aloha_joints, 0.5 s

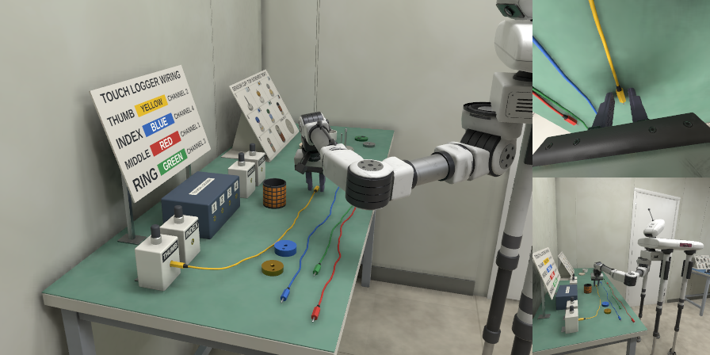R joints -52 87 85 116 -98 -78 27, 680 -119 17, 0 -34 -94, 100 0 0, 26. Torso joints 505. Base. Camera 398 1232 563, 29 -89 -35, -95 -31 -1
[-0.906, 1.513, 1.477, 2.019, -1.715, -1.370, 0.466, 0.23, 0.505, 0.000, 0.000, 0.000]

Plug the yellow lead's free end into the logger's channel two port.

[-0.907, 1.509, 1.481, 2.022, -1.709, -1.366, 0.464, 0.00, 0.505, 0.000, 0.000, 0.000]
